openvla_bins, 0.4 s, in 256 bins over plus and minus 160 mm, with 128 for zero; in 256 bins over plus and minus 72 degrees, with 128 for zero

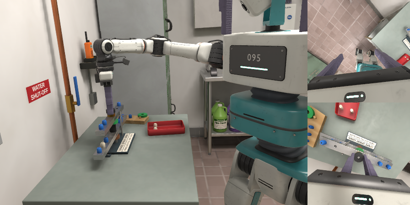R -180 32 1050, 6 96 27, 14 26 -96, 35. L 196 -138 457, 6 96 28, -72 -15 67, 128. Base. Camera 459, -6 -96 -27

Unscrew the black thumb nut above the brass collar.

128 128 128 123 47 105 0 128 128 128 128 128 128 255 128 128 128
